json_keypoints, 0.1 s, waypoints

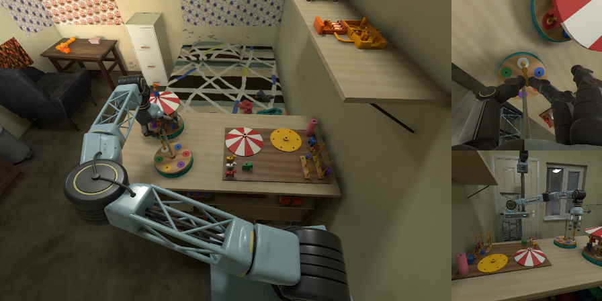R 706 482 184, 6 -6 -100, 64 -76 9, 3, tips 0 -14 175, 30 95 177, 0 12 178, -30 95 176. Camera 15 198 900, 61 -5 -79, -8 -100 0
{"arm": {"points": [699.0, 489.9, 303.7, 699.1, 491.1, 183.2, 713.6, 473.7, 185.2], "thumb": [0.0, -14.2, 175.5], "index": [30.3, 95.0, 176.5], "middle": [0.0, 11.9, 177.7], "ring": [-30.3, 94.5, 176.0]}}

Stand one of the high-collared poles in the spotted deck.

{"arm": {"points": [698.1, 490.6, 301.9, 699.8, 490.4, 181.5, 712.8, 474.8, 183.5], "thumb": [0.0, -6.6, 172.3], "index": [30.3, 94.9, 176.6], "middle": [0.0, -0.8, 172.6], "ring": [-30.3, 94.3, 175.9]}}
